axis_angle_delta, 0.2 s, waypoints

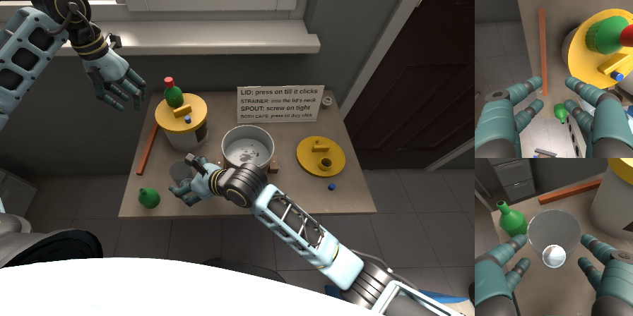R 336 203 60, 21 75 -63, 97 -26 1, 69, tips 19 -43 130, 19 42 131, -19 43 131, -19 -43 131. L 461 374 191, 1 -10 -99, 14 -98 11, 29, tips 19 22 131, 19 -23 131, -19 -23 131, -19 23 131. Base. Camera 119 17 579, 51 11 -85, 21 -98 0

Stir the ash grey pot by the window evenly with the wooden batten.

right position: -1.1 -2.8 2.6; rotation: -0.10 0.11 0.99 0.5; gripper: 7.0; thumb: 0.0 -0.1 0.0; index: 0.0 0.0 0.0; middle: 0.0 0.0 0.0; ring: 0.0 -0.1 0.0
left position: 3.1 2.0 -3.3; rotation: 0.44 -0.90 0.03 0.2; gripper: 2.9; thumb: 0.0 0.0 0.0; index: 0.0 0.0 0.0; middle: 0.0 0.0 0.0; ring: 0.0 0.0 0.0
